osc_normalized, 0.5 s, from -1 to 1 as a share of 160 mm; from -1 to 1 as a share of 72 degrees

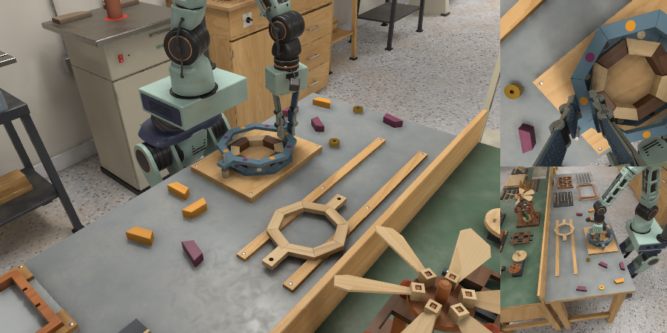R 355 50 76, 0 -1 -100, -36 -93 1, 19. Base. Camera 1014 -745 662, -59 58 -56, 73 69 -5

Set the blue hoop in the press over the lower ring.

[0.001, 0.001, -0.074, 0.000, 0.000, 0.000, 0.87, 0.000, 0.000, 0.000]
